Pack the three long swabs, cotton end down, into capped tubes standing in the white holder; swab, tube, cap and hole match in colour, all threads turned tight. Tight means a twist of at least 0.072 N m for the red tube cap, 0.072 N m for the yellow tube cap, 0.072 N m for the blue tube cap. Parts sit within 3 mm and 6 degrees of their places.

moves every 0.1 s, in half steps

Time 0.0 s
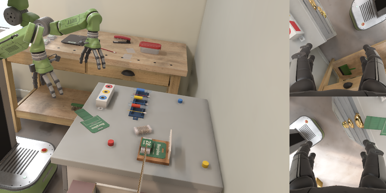C530 R406647504514599502577490436126t518426647i518574647m482574647r482426647e328616520 L441647586502599485421511560126t518574647i518426647m482426647r482574647e368609612

R498498500 L498498500
R498494500 L498494500
R498482500e500484500 L498482500e500484500
R498466500e500468500 L498466500e500468500
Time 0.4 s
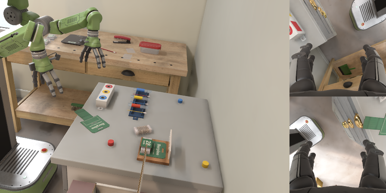C530 R406645504514599502577490436126t518426647i518574647m482574647r482426647e328614520 L441644586502599485421511560126t518574647i518426647m482426647r482574647e368607612

R498452500e502456500 L498452500e502456500
R498448500e502452500 L496446501e502452500
R498450500e502452500 L498450500e500452500
R498452500e500454500 L498454500e500454500
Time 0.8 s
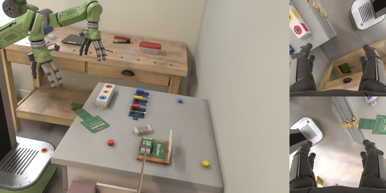C530 R406634504514599502577490436126t518426647i518574647m482574647r482426647e328604520 L441634586502599485421511560126t518574647i518426647m482426647r482574647e368597612

R498454500e500456500 L498456500e500456500
R498456500e500456500 L498454500e500456500
R498462500e498460500 L498460500e500460500
R498474500e498470500 L498474500e498470500
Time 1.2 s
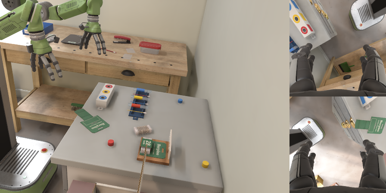C530 R406625504514599502577490436126t518426647i518574647m482574647r482426647e328595520 L441625586502599485421511560126t518574647i518426647m482426647r482574647e368588612

hold
hold
hold
hold
hold
